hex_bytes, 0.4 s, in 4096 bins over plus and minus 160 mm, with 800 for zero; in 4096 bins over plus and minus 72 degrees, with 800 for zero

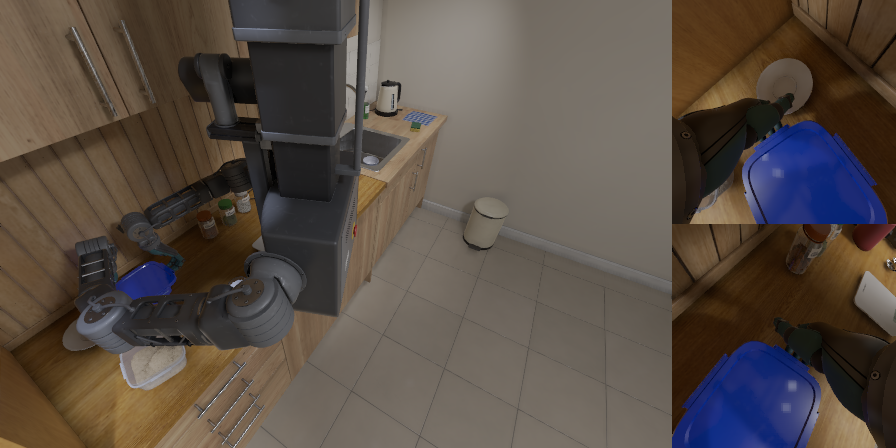R -629 853 707, -24 87 -43, 44 49 75, 0, tips 65 95 80, 23 82 105, 4 84 111, -13 81 106. L -697 852 616, 26 87 41, 50 -49 71, 0, tips 65 -96 80, 23 -82 105, 5 -84 111, -13 -80 106. Base. Camera 1857, 0 66 75, 100 0 0

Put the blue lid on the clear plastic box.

5085D37CE7FE838855FFF8008008008017F17FE8008008007F97E180154474A6147FF7C785EFFF8008008007FC8148008008008007FF80E7FF800800800
